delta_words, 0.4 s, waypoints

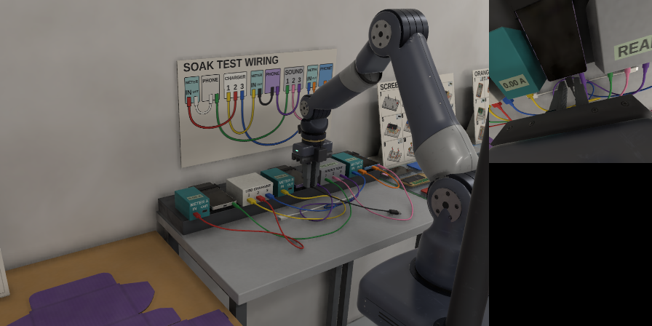R 195 520 1228, 0 100 0, 85 0 53, 16. Base. Camera 591, 0 35 94, 100 -1 0

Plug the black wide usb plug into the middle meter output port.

R right 28 up 37 near 10 cw 14 open 24 B500500500
